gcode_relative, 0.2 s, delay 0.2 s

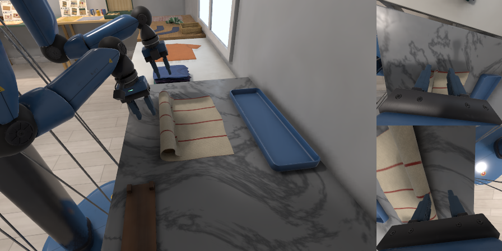R 314 -71 64, 24 -10 -97, -90 36 -26, 43. L 469 123 105, 24 -10 -97, 90 -35 26, 40. Base. Camera 188 -635 446, 36 70 -62, 88 -48 -3

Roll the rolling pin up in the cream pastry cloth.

T1 G91 G1 X-0.7 Y0.0 Z-0.5 A-0.2 B-0.2 C-0.1 S42.6
